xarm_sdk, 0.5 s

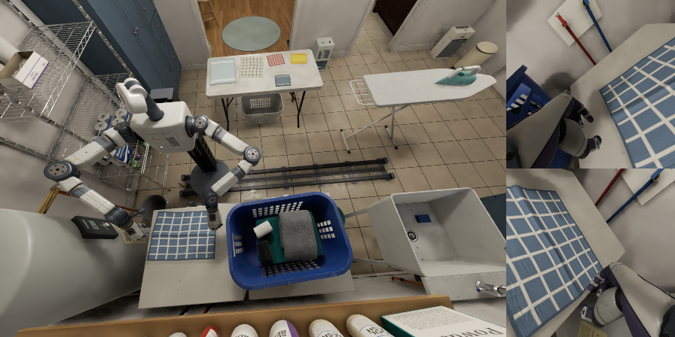R 601 -174 965, -18 -14 -97, 92 32 -22, 16, tips 15 25 124, 15 69 125, 6 43 75, -10 40 66, -22 39 59. L 596 244 964, 6 0 -100, -100 -1 -6, 16, tips 15 -25 124, 15 -68 125, 7 -43 74, -10 -40 66, -21 -39 60. Base. Camera 717 501 2010, -40 -1 -92, 7 100 -4
right.set_servo_cartesian([601.1, -174.5, 964.7, -167.5, 4.1, 110.1])
right.set_gripper_position(144)
right.move_thumb(14.9, 24.8, 124.1)
right.move_index(15.3, 69.0, 125.2)
right.move_middle(6.3, 43.1, 74.6)
right.move_ring(-9.8, 40.0, 66.2)
right.move_little(-21.6, 38.9, 59.4)
left.set_servo_cartesian([596.4, 243.8, 964.0, -176.6, 0.0, -89.6])
left.set_gripper_position(138)
left.move_thumb(15.1, -25.2, 124.1)
left.move_index(15.2, -68.5, 125.4)
left.move_middle(6.5, -43.0, 73.9)
left.move_ring(-9.8, -40.0, 66.2)
left.move_little(-21.4, -38.7, 59.6)
base.move(0.0, 0.0, 0.0)

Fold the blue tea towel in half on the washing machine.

right.set_servo_cartesian([634.7, -198.5, 980.1, -178.2, 0.7, 93.4])
right.set_gripper_position(143)
right.move_thumb(14.9, 24.9, 124.1)
right.move_index(15.3, 68.5, 125.1)
right.move_middle(6.3, 42.9, 74.2)
right.move_ring(-9.8, 40.0, 66.3)
right.move_little(-21.4, 38.9, 59.2)
left.set_servo_cartesian([631.6, 254.2, 979.8, -179.6, -0.1, -89.7])
left.set_gripper_position(137)
left.move_thumb(15.3, -24.7, 123.9)
left.move_index(15.1, -68.8, 125.2)
left.move_middle(6.5, -43.1, 74.2)
left.move_ring(-9.8, -39.9, 65.7)
left.move_little(-20.8, -38.6, 59.5)
